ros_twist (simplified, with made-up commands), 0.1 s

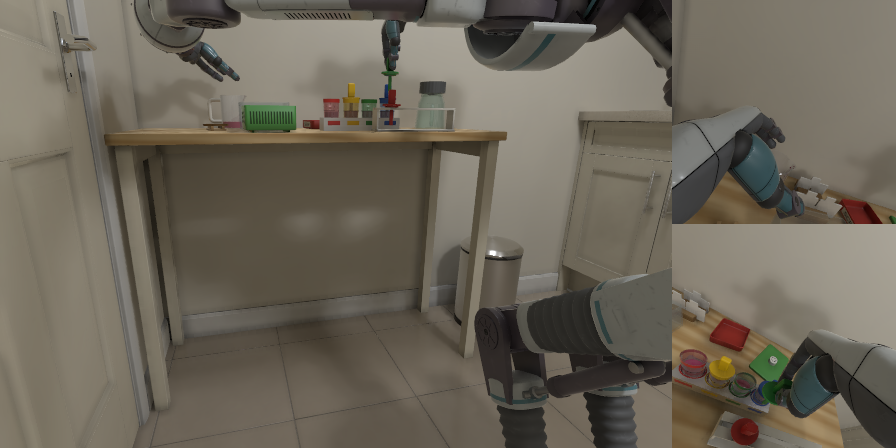R 724 203 1040, 3 -1 -100, 100 -3 3, 0, tips 21 45 152, 26 70 154, 9 54 80. L 850 707 1011, 44 -71 -54, -89 -43 -15, 97, tips 21 0 154, 30 -117 155, 5 -117 155. Camera -477 578 887, 95 -16 -28, -17 -99 0

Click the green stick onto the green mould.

right_twist: {linear: {x: 0.089, y: 0.148, z: -0.034}, angular: {x: 0.00, y: 0.00, z: 0.00}}
right_gripper: {position: 0.000}
right_thumb: {thumb_x: 0.000, thumb_y: 0.000, thumb_z: 0.000}
right_index: {index_x: 0.000, index_y: 0.000, index_z: 0.000}
right_middle: {middle_x: 0.000, middle_y: 0.010, middle_z: -0.002}
left_twist: {linear: {x: -0.001, y: -0.001, z: 0.000}, angular: {x: 0.00, y: 0.00, z: 0.00}}
left_gripper: {position: 0.097}
left_thumb: {thumb_x: 0.000, thumb_y: 0.000, thumb_z: 0.000}
left_index: {index_x: 0.000, index_y: 0.000, index_z: 0.000}
left_middle: {middle_x: 0.000, middle_y: 0.000, middle_z: 0.000}
